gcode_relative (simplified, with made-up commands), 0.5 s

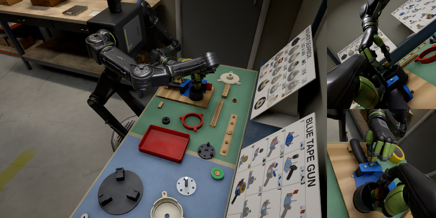R 478 -70 103, -1 0 -100, -60 80 0, 32, tips 15 23 124, 24 70 125, 6 70 125, -10 40 66, -21 39 60. L 394 -36 81, 63 -19 -75, -72 19 -66, 0, tips 21 -44 80, 18 -44 123, 6 -44 74, -10 -40 66, -22 -38 60. Base. Camera 712 -920 799, -33 63 -70, 92 40 -7

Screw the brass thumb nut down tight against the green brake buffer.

T1 G91 G1 X-0.5 Y-0.1 Z0.2 A0.3 B0.1 C5.9 S16.7
T1 M100 (thumb) 0.4 6.9 -0.4
T1 M100 (index) 0.6 -10.5 0.1
T1 M100 (middle) 0.0 -8.0 0.1
T2 G91 G1 X-0.3 Y0.0 Z0.1
